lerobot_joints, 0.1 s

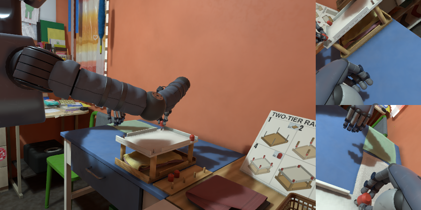R joints 69 26 -55 60 90 -78 -53, 651 -138 154, 0 0 -100, 22 98 0, 14, tips 14 32 124, 24 61 125, 6 60 125, -10 43 56, -22 41 51. L joints 71 42 -78 82 107 -65 -58, 555 144 97, 0 0 -100, -1 100 0, 36, tips 15 -22 124, 21 -72 125, 4 -72 125, -12 -73 122, -27 -74 109. Torso joints 673. Base. Camera -139 -875 432, 70 69 -18, 71 -70 7
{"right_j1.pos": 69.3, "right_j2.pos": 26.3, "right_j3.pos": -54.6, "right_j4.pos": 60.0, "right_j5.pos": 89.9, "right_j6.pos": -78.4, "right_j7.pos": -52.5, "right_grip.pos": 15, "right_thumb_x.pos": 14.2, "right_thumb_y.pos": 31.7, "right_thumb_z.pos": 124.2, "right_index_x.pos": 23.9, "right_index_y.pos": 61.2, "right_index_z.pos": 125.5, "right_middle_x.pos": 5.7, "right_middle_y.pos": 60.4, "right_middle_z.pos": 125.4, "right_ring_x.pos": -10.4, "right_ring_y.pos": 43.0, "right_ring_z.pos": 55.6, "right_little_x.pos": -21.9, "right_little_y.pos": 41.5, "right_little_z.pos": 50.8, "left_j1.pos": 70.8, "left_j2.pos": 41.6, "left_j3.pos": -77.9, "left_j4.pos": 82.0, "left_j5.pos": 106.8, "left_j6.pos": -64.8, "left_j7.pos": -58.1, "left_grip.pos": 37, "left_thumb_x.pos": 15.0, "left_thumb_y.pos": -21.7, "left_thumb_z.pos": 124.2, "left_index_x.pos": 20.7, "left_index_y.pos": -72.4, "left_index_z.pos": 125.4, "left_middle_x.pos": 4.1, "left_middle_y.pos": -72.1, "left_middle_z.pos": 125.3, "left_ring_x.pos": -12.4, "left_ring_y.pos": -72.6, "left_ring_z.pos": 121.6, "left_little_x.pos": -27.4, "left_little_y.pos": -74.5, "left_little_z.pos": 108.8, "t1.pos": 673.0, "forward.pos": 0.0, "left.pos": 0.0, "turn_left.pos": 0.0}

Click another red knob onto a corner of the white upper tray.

{"right_j1.pos": 69.1, "right_j2.pos": 26.7, "right_j3.pos": -54.6, "right_j4.pos": 60.7, "right_j5.pos": 89.9, "right_j6.pos": -78.4, "right_j7.pos": -52.2, "right_grip.pos": 0, "right_thumb_x.pos": 15.9, "right_thumb_y.pos": 43.3, "right_thumb_z.pos": 120.8, "right_index_x.pos": 22.7, "right_index_y.pos": 55.1, "right_index_z.pos": 123.5, "right_middle_x.pos": 5.5, "right_middle_y.pos": 55.0, "right_middle_z.pos": 123.3, "right_ring_x.pos": -10.6, "right_ring_y.pos": 43.3, "right_ring_z.pos": 55.4, "right_little_x.pos": -21.4, "right_little_y.pos": 41.4, "right_little_z.pos": 50.8, "left_j1.pos": 70.8, "left_j2.pos": 41.7, "left_j3.pos": -77.9, "left_j4.pos": 82.1, "left_j5.pos": 106.8, "left_j6.pos": -64.7, "left_j7.pos": -58.0, "left_grip.pos": 37, "left_thumb_x.pos": 15.3, "left_thumb_y.pos": -21.9, "left_thumb_z.pos": 124.2, "left_index_x.pos": 20.7, "left_index_y.pos": -72.0, "left_index_z.pos": 125.4, "left_middle_x.pos": 4.2, "left_middle_y.pos": -71.5, "left_middle_z.pos": 125.2, "left_ring_x.pos": -12.4, "left_ring_y.pos": -72.6, "left_ring_z.pos": 121.6, "left_little_x.pos": -27.3, "left_little_y.pos": -73.8, "left_little_z.pos": 108.8, "t1.pos": 673.0, "forward.pos": 0.3, "left.pos": 0.0, "turn_left.pos": 0.0}
